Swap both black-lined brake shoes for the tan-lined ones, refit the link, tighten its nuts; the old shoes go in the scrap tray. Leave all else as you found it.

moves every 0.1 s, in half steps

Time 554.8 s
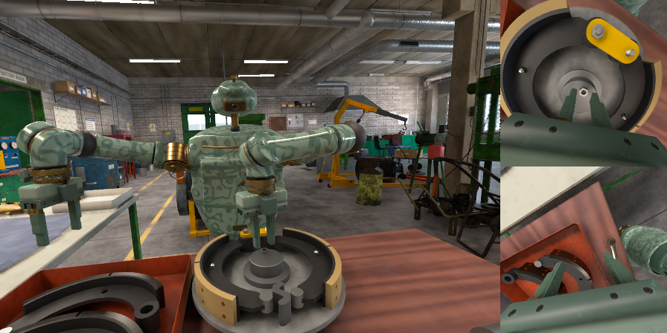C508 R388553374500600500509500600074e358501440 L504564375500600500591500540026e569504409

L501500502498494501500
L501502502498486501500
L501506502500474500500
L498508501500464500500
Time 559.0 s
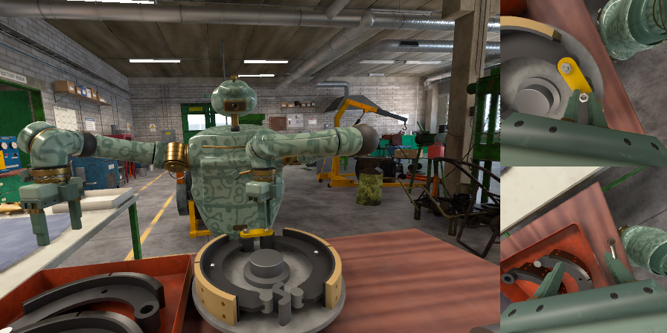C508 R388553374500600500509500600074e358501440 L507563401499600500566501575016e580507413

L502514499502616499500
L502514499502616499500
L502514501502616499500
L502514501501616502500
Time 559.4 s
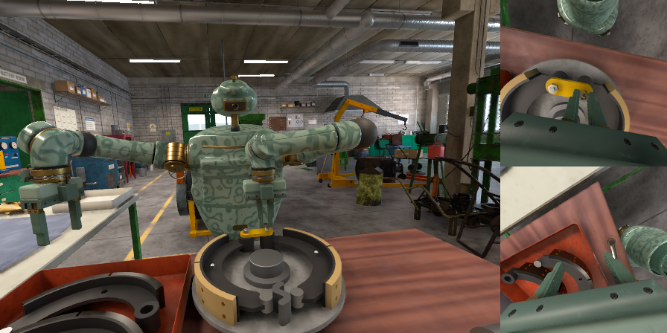C508 R388553374500600500509500600074e358501440 L507563401500600500600500501016e579502414

L502514501502614501500
L502514499502614499500
L500514500500616500500
L501514502500616500500
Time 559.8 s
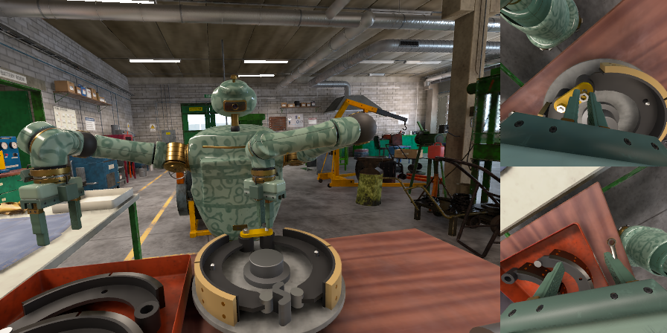C508 R388553374500600500509500600074e358501440 L507563401499600499568500426016e579498414

L502514501502616499500
L502514501502614499500
L502514501502614499500
L502514501502616499500
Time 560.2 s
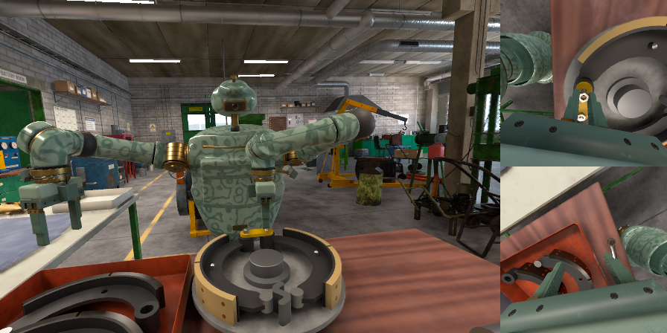C508 R388553374500600500509500600074e358501440 L507563401500600500491500400016e578495415

L502514499502616499500
L502514499500616500500
L502514499502616499500
L504514499502614499500
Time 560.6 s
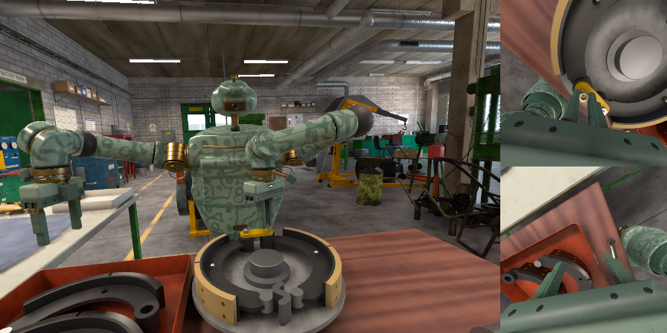C508 R388553374500600500509500600074e358501440 L507563401500600500420500440016e577493416

L504514499502614499500
L502514501500616500500
L502514501500612500500
L502514501502592499500
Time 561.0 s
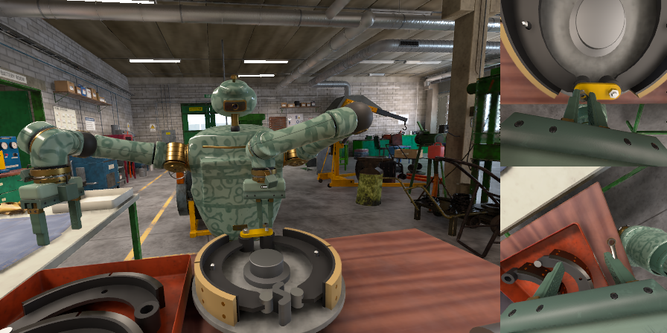C508 R388553374500600500509500600074e358501440 L507563401500600500401500516016e577491416

L502514499502566499510
L502514499500536500500
L500508500500508500500
L501498502500458500500
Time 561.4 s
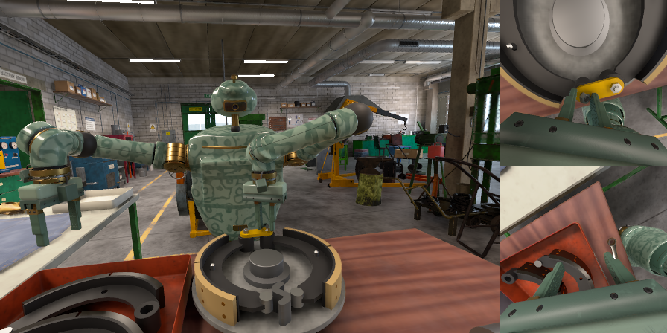C508 R388553374500600500509500600074e358501440 L508565401500600500406500533026e577491416

L499498502500412500500
L500500500498390501500
L500500500498386501500
L501500502500386500500
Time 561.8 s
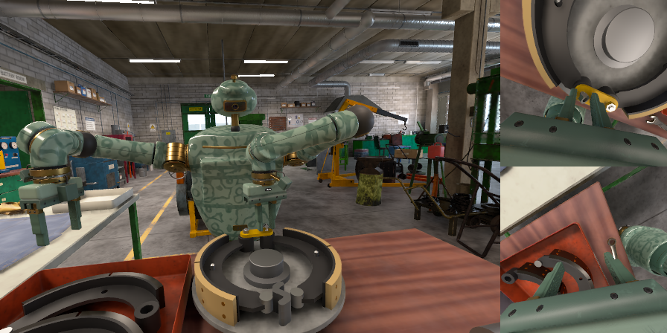C508 R388553374500600500509500600074e358501440 L508565401500600500410500456026e577493415

L501500502500386500500
L501500502500386500500e504506499
L501500502500388500500
L500498500500388500500
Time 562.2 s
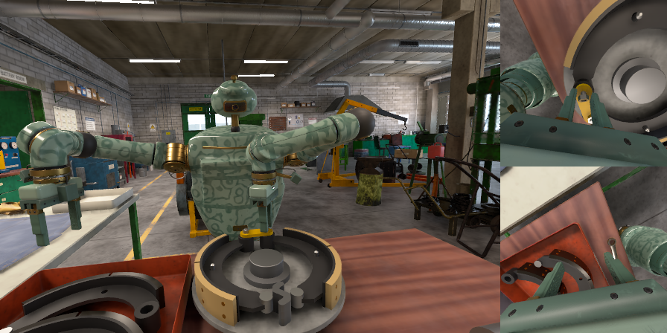C508 R388553374500600500509500600074e358501440 L508565401500600501472501404026e578495415

L500498500498386501500
L501500502498386501500
L501502502500386500500
L500500500500386500500
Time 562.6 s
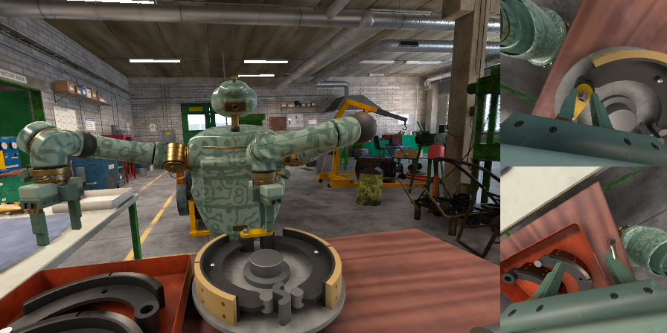C508 R388553374500600500509500600074e358501440 L508565401499600500553501415026e579498414

L501500502500388500500
L501500502499388498500
L501500502499386498500
L498500501500386500500
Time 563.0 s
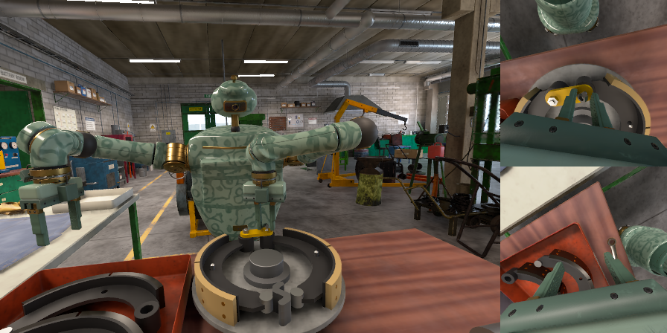C508 R388553374500600500509500600074e358501440 L508565401500600500599500483026e579501414

L501500502500388500500
L501500502500388500500
L501500502500386500500
L500500500499386498500
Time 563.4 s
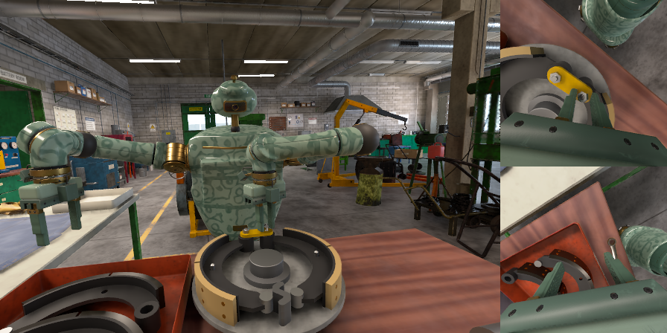C508 R388553374500600500509500600074e358501440 L508565401499600501579500562026e580506413

L500500500499386498500
L501498502499388498500
L501498502498392501500
L501500502498410501500e500512500
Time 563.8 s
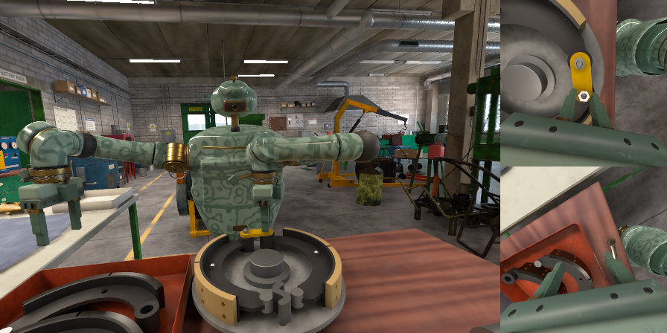C508 R388553374500600500509500600074e358501440 L508565401499600500510500599026e580511412

L501500502500434500474
L500500500500464500500
hold
L500500500
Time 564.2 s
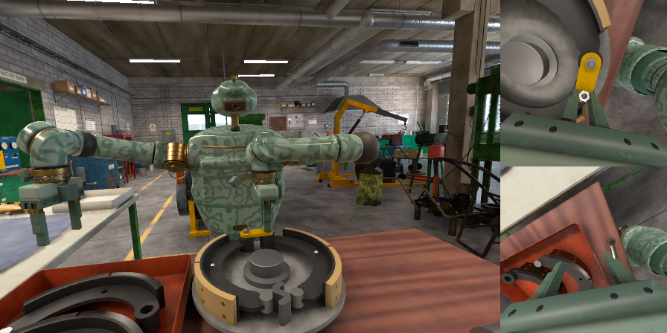C508 R388553374500600500509500600074e358501440 L508565401499600500487500599018e580512412

hold
hold
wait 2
L500500500500546500500
L500500500500592500500
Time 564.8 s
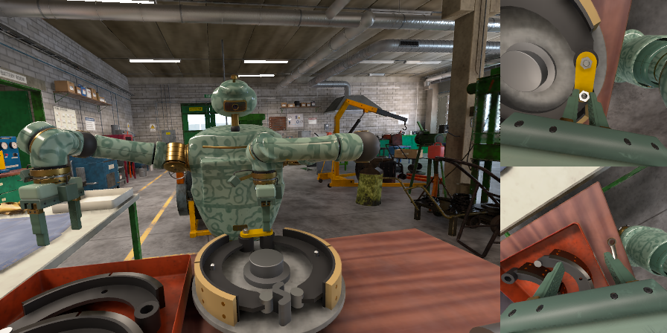C508 R388553374500600500509500600074e358501440 L508565401499600500510500599018e580511412

L500500500500612500500
L500500500500614500500
L499500498500614500500
L499500498500614500500
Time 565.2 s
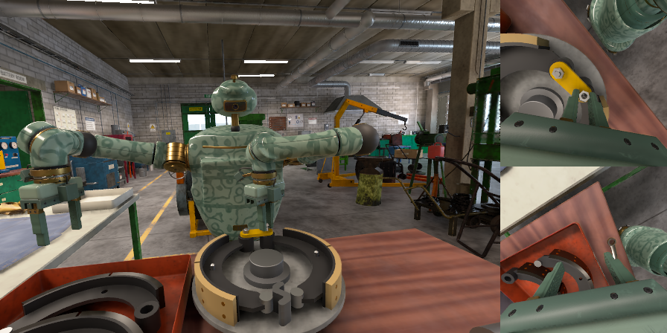C508 R388553374500600500509500600074e358501440 L508565401500600501581500559018e580506413

L499500498499612502500
L499502498501612502500
L499500498498614501500
L498500499498614501500
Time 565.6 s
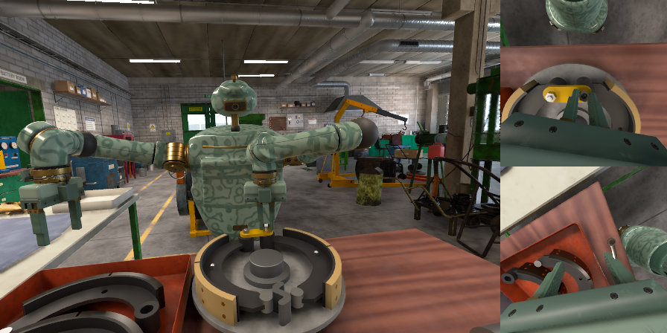C508 R388553374500600500509500600074e358501440 L508565401500600500598500480018e580502414

L498500499499614502500
L498500499501614502500
L498500499500614500500
L498500499498614501500
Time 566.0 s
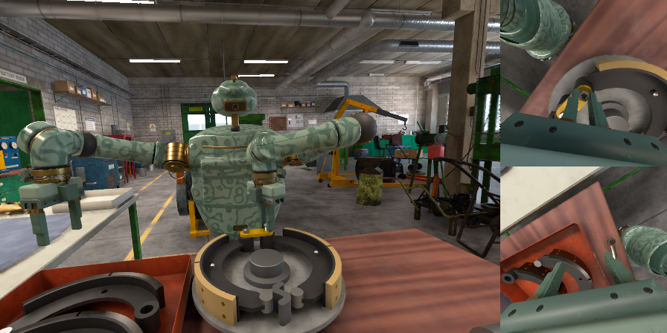C508 R388553374500600500509500600074e358501440 L508565401500600501550500414018e579498414

L496500499499614502500
L496500499501614502500
L496500499501614502500
L496500499501614502500
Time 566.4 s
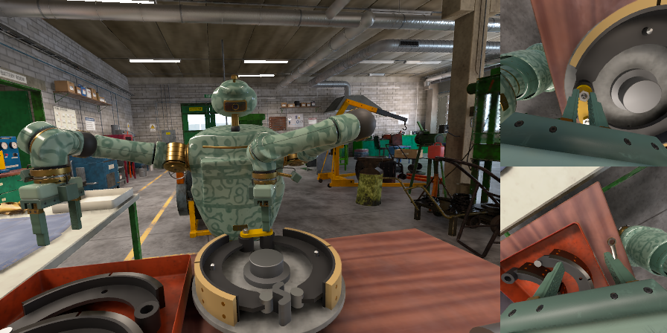C508 R388553374500600500509500600074e358501440 L508565401500600500470500405018e578495415

L496500499501614502500
L496500501500612500500
L496500501501612502500
L496502501501614502500
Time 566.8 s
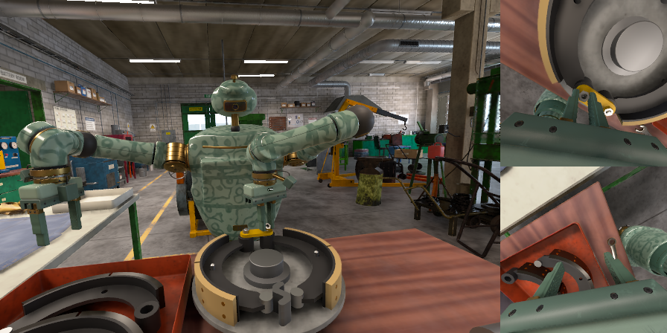C508 R388553374500600500509500600074e358501440 L508565401500600501409500458018e577493416

L496502501501614502500
L496502501500610500500
L498502501500590500500
L498502501500566500510
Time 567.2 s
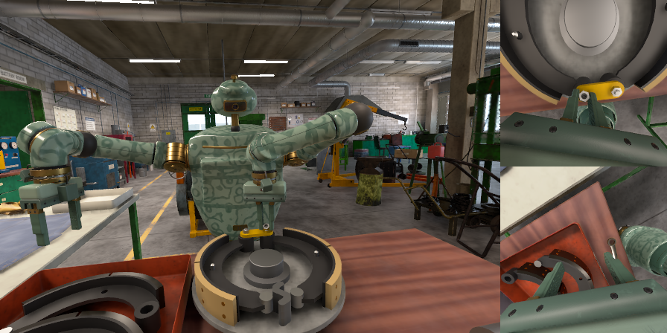C508 R388553374500600500509500600074e358501440 L508565401500600500404500529020e577491416

L498502501500536500508
L499500502500506500500
L501498502500456500500
L501498502500410500500
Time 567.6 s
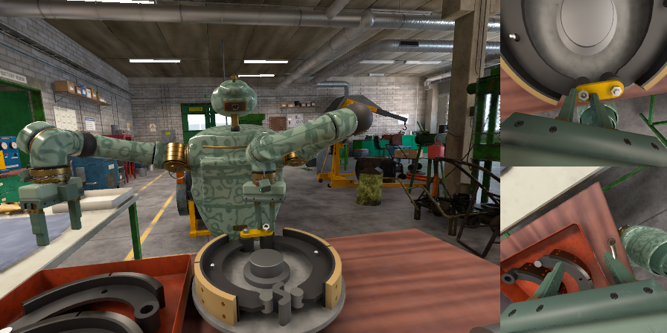C508 R388553374500600500509500600074e358501440 L508565401500600500401500517026e577491416

L500500500500390500500
L500500500500386500500
L501498502498386501500e504502501
L501498502498386501500
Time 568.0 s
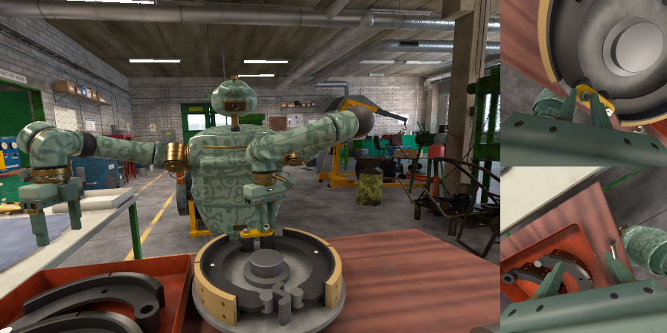C508 R388553374500600500509500600074e358501440 L508565401500600500421500438026e577493415

L501500502500386500500
L500500500500386500500
L500500500500388500500
L501500502500388500500
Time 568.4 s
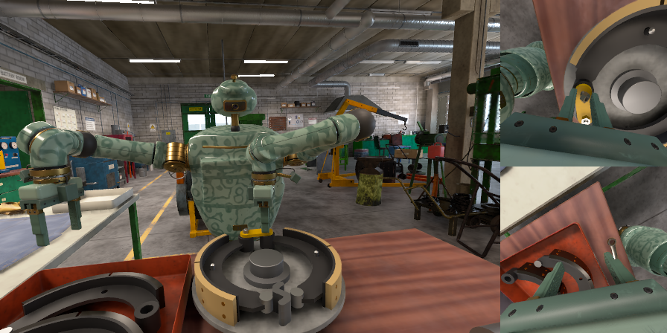C508 R388553374500600500509500600074e358501440 L508565401499600501493501400026e578495415

L501500502500386500500
L501498502499386498500
L501498502499388498500
L499500502498388501500
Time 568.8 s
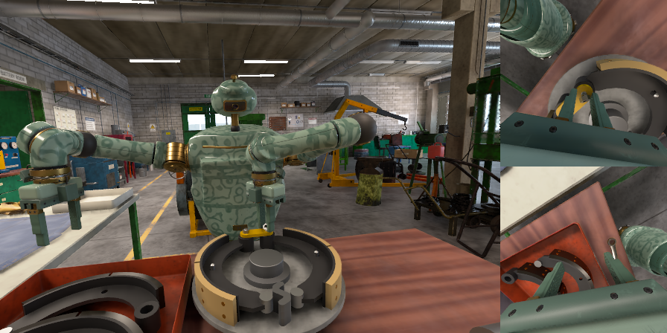C508 R388553374500600500509500600074e358501440 L508565401500600501569501428026e579499414

L500500500498386501500
L500500500500386500500
L501500502499386498500
L501500502499386498500
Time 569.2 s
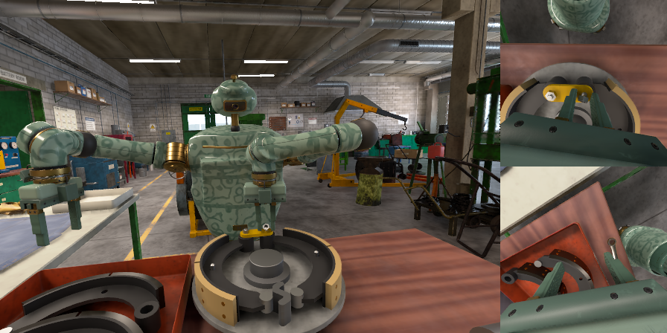C508 R388553374500600500509500600074e358501440 L508565401500600500600500504026e580503413

L500498500500388500500
L501500502500388500500
L501500502500386500500e499512498
L501500502499386498500
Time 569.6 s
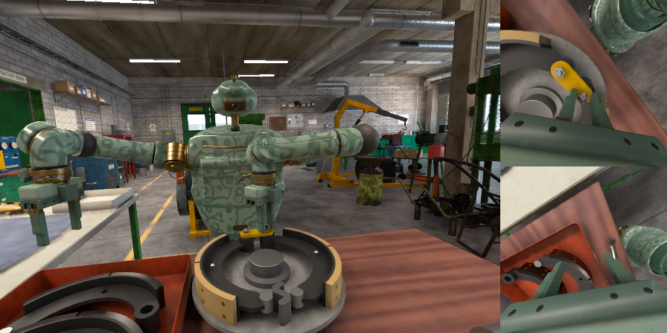C508 R388553374500600500509500600074e358501440 L508565401499600501564500577026e580506413

L500498500499388498500
L499498502498392501500
L501500502498410501500
L501500502500434500474
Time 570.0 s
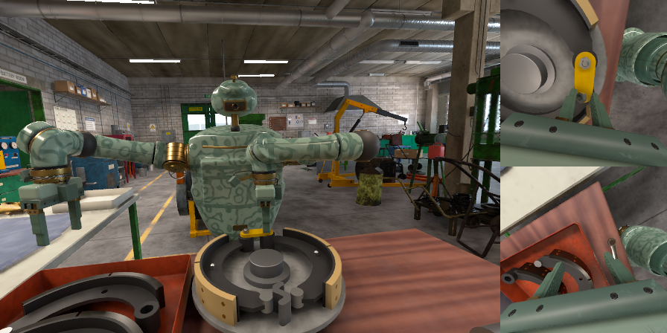C508 R388553374500600500509500600074e358501440 L508565401499600500498500600026e580510412

L500500500500464500500
hold
hold
hold
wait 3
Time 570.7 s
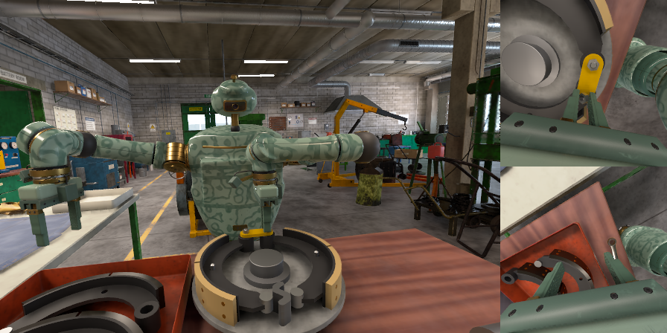C508 R388553374500600500509500600074e358501440 L508565400499600499487501599017e580511412

L500500508502548499500
L500502508504594499500
L502500508504614499500
L502500506502616499500
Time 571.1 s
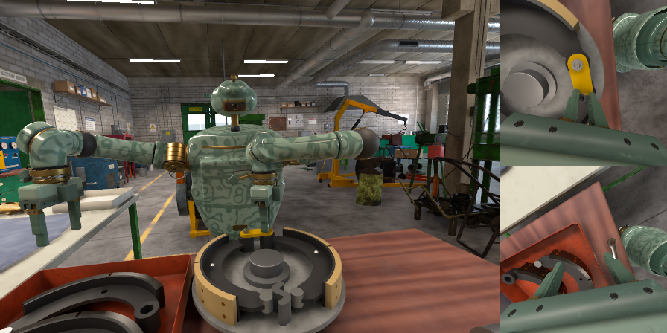C508 R388553374500600500509500600074e358501440 L507565400499600500539500592017e580508413

L503500505502616499500
L503502503500616500500
L505502503500616500500
L504502501499616498500
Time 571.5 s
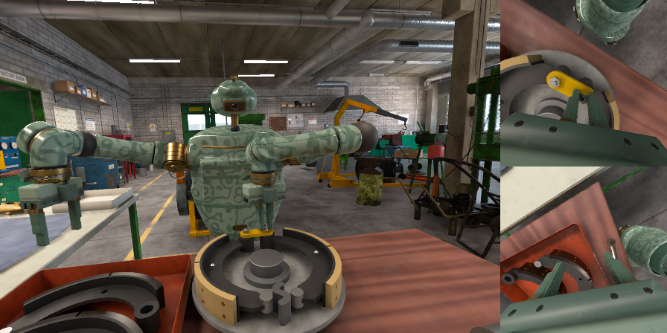C508 R388553374500600500509500600074e358501440 L507565401499600500595501532017e580504413

L504502499499616498500
L506502498500616500500
L505502497500616500500
L505502495498616499500
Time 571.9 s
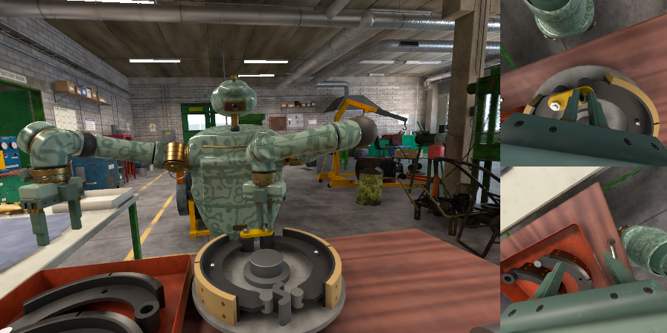C508 R388553374500600500509500600074e358501440 L507565402499600501587502451017e579500414

L502502493498616501500
L502502493498616501500
L500502492498616501500
L498502492498616501500
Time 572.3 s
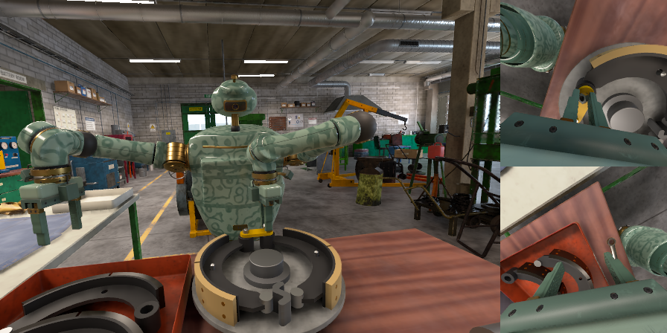C508 R388553374500600500509500600074e358501440 L508565402500600502523502403017e579497415

L498502492496616501500
L498502492497618503500
L496502493499618502500
L494502493499616502500
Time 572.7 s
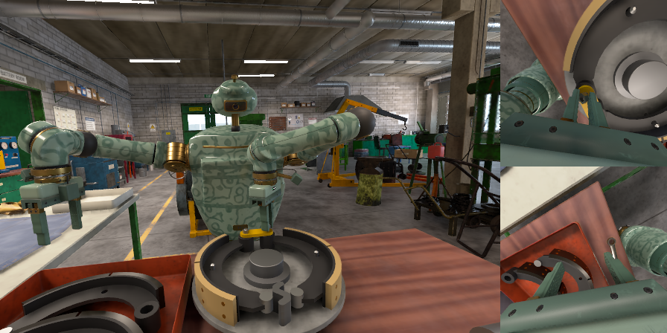C508 R388553374500600500509500600074e358501440 L509565402500600501443501418017e578494415

L494502493499616502500
L493502496499618502500
L491502496499618502500
L491502498501612502500
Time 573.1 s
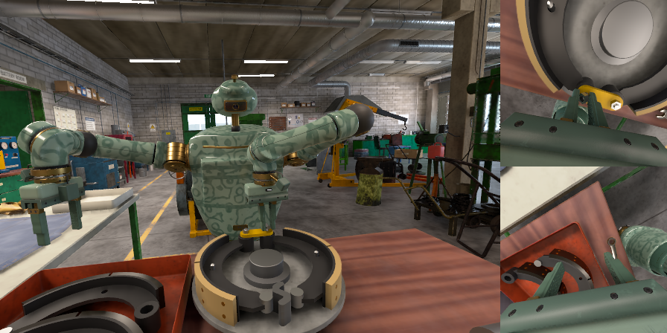C508 R388553374500600500509500600074e358501440 L509565401501600500401501488017e577491416

L490502501501592504500
L490502501501568504510
L490502503501540502509
L494500502501508502500
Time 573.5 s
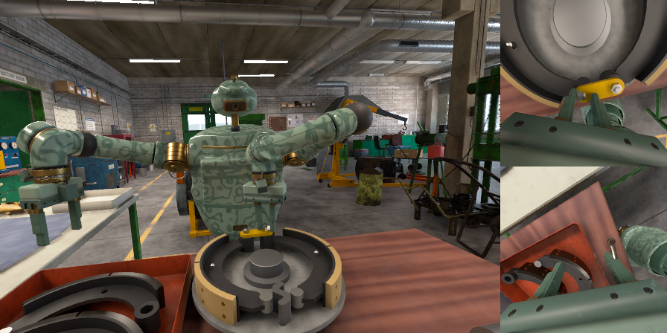C508 R387553374500600500509500600074e358501440 L508565401501600501407500537027e576491416

L500498500499458502500
L499498502499412502500
L499500502500392500500
L498500501500388500500
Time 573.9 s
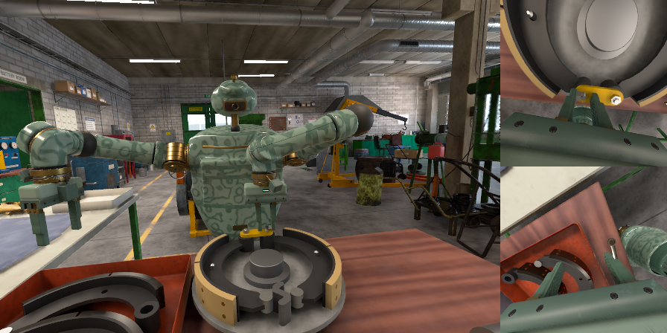C508 R388553374500600500509500600074e358501440 L508565401500600500401500486026e577492416

L498498501500386500500
L498498501498386501500e504506499
L498500501498386501500
L498500501498386501500
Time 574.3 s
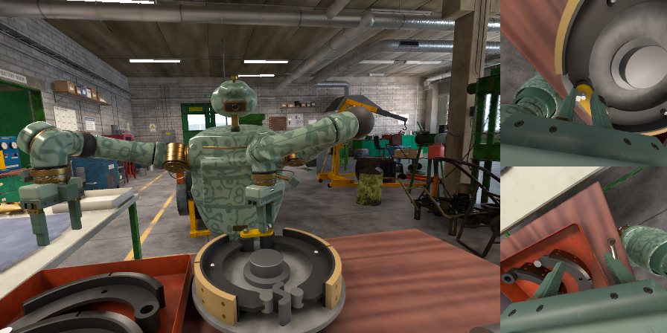C508 R388553374500600500509500600074e358501440 L508565401500600500444500417026e577494415

L500498500498386501500
L500498500498388501500
L500500500500388500500
L500500500500386500500
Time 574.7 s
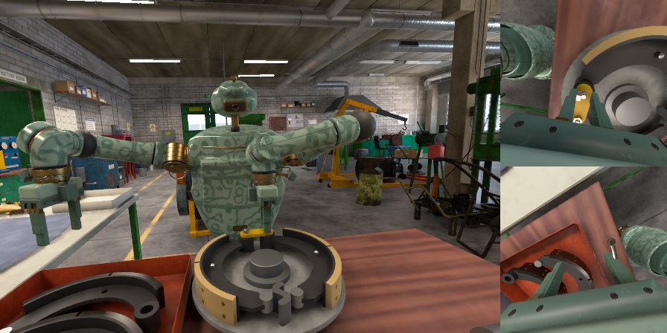C508 R388553374500600500509500600074e358501440 L508565401500600500524500403026e578497414

L500500500500386500500
L501500502498386501500
L501500502498386501500
L501500502500388500500e499510498
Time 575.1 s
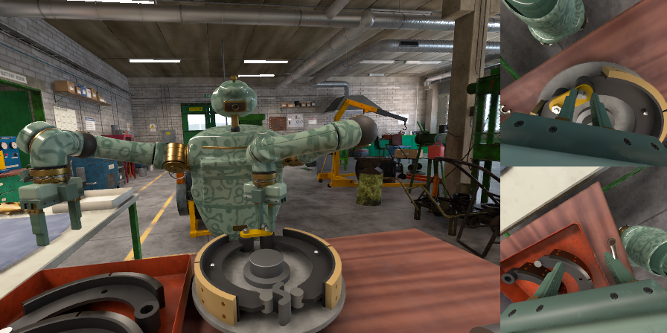C508 R388553374500600500509500600074e358501440 L508565401499600500589501453026e579501414

L501500502500388500500
L501498502499386498500
L501500502500386500500
L500500500500388500500
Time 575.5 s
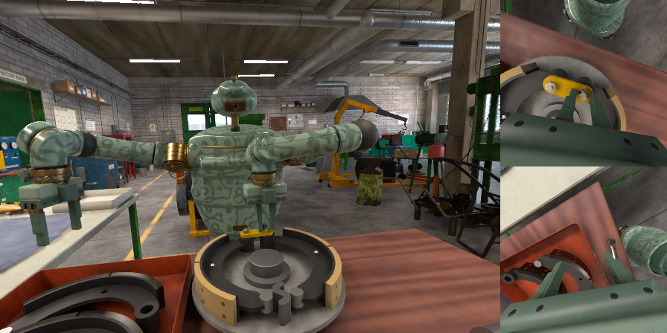C508 R388553374500600500509500600074e358501440 L508565401499600500594501535026e580504413

L501500502500388500500
L501498502499386498500
L501500502499386498500
L500500500500390500500
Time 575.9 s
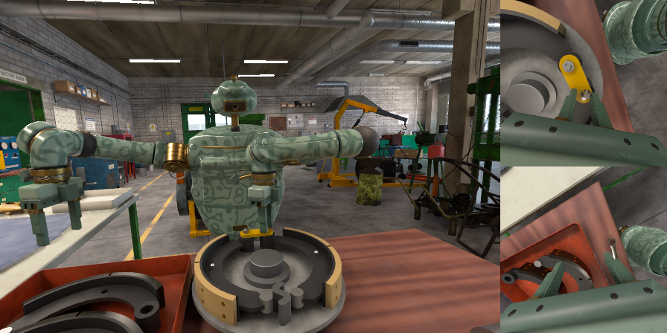C508 R388553374500600500509500600074e358501440 L508565401500600500537500593026e580508413

L500500500500410500500
L501500502500436500474
L499498502500466500500
L501500502500488500500
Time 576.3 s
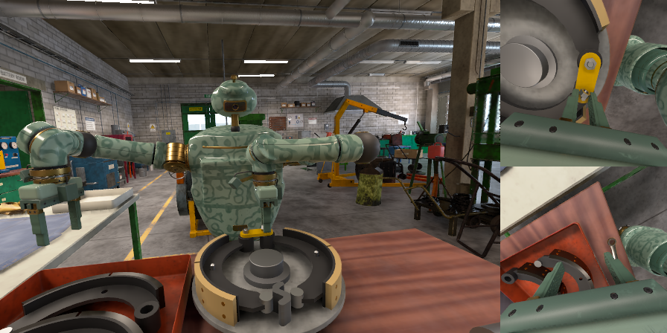C508 R388553374500600500509500600074e358501440 L508565401499600501488499599019e580512412

hold
hold
hold
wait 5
L501500502500546500500
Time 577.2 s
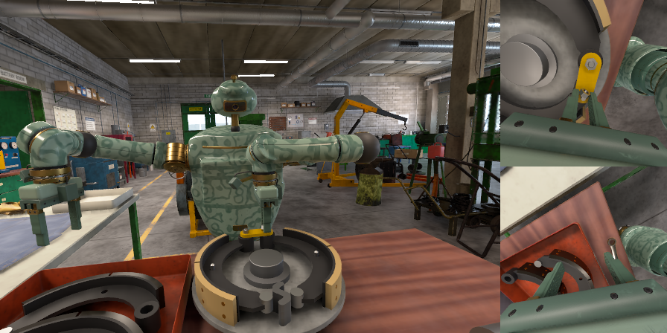C508 R388553374500600500509500600074e358501440 L508565401499600501488499599019e580512412

L501500502500592500500
L501500502500612500500
L500500500500614500500
L500500500500614500500
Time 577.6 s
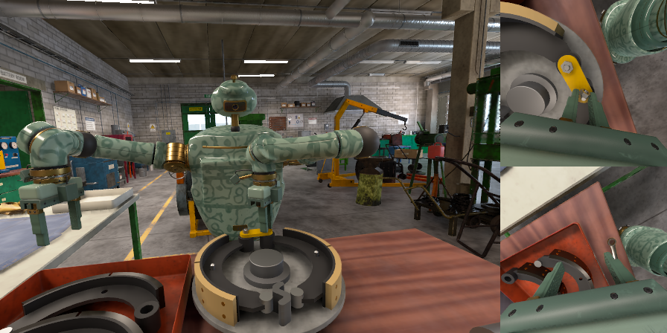C508 R388553374500600500509500600074e358501440 L508565401499600501559500581019e580507413

L500500500500612500500
L500500500500612500500
L502500499501614502500
L502500499501614502500
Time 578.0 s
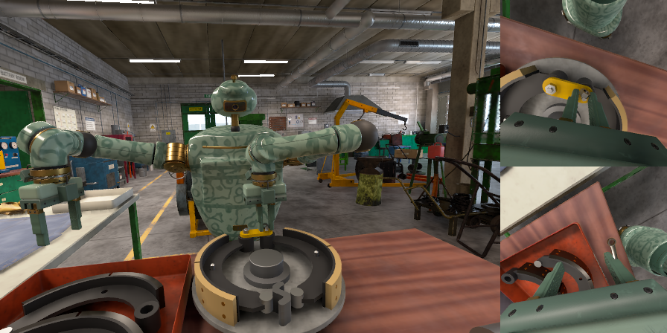C508 R388553374500600500509500600074e358501440 L508565401500600501599500511019e579503413

L501500498498612501500
L499500498498612501500
L498500499501614502500
L498500499501614502500
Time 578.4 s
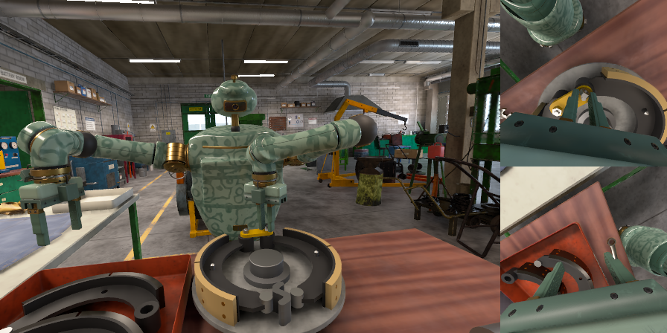C508 R388553374500600500509500600074e358501440 L508565401500600501575501434019e579499414

L498500499499614502500
L498500499498614501500
L496500499500614500500
L496500499500614500500
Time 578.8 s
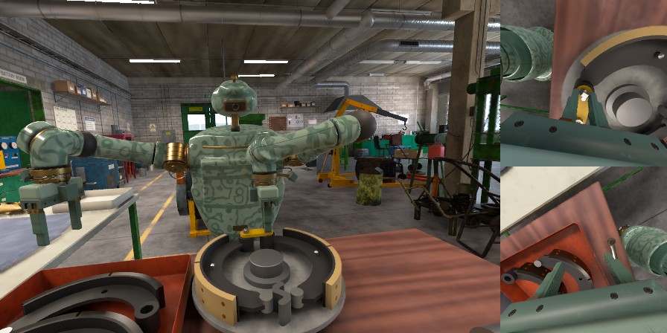C508 R388553374500600500509500600074e358501440 L508566401500600500501500400019e578496415

L496500501501614502500
L497500503501614502500
L499500502501614502500
L499500502502614499500
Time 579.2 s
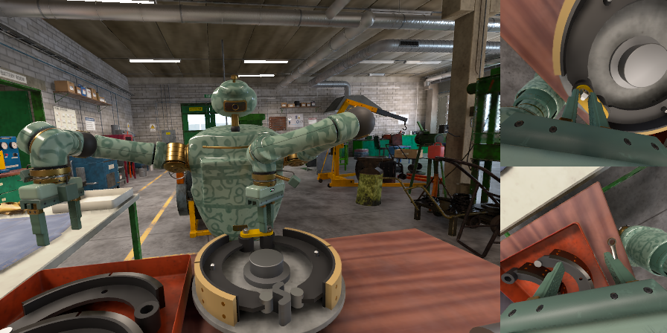C508 R388553374500600500509500600074e358501440 L508566401499600500426499433019e578494415

L499500502502614499500
L499500502500614500500
L501500502500608500500
L501500502500588500500
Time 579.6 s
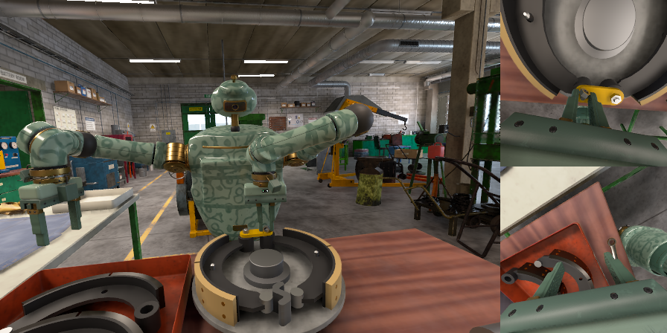C508 R388553374500600500509500600074e358501440 L508566401500600500400500509019e577492416

L500500500500564500510
L500500500500536500507
L500500500500506500500
L501500502500456500500e498498501
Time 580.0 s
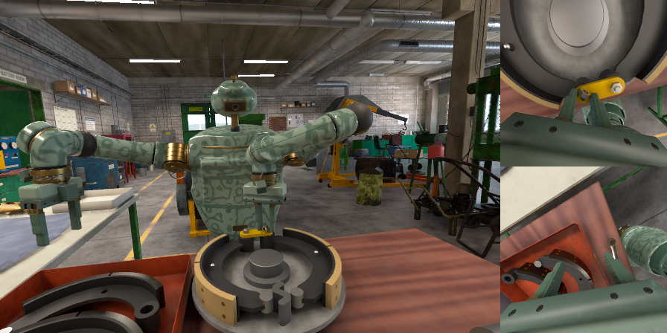C508 R388553374500600500509500600074e358501440 L508566401499600500407499537026e577491416

L501500502500410500500
L501498502500390500500
L500498500500388500500
L500500500500386500500
